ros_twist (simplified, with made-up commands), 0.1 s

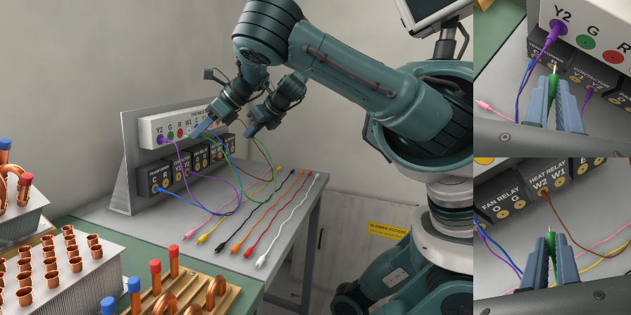R 495 -39 1044, 66 -23 -72, -33 -95 1, 10. L 559 164 1076, 66 24 -71, 32 -95 -2, 10. Base. Camera 118 815 1253, 42 -86 -30, -89 -45 2

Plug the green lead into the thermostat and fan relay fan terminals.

right_twist: {linear: {x: 0.105, y: 0.046, z: -0.100}, angular: {x: 0.03, y: -0.01, z: 0.40}}
right_gripper: {position: 0.000}
left_twist: {linear: {x: 0.063, y: -0.024, z: -0.007}, angular: {x: 0.02, y: 0.02, z: -0.41}}
left_gripper: {position: 0.000}
cmd_vel: {linear: {x: 0.000, y: 0.000}, angular: {z: 0.00}}
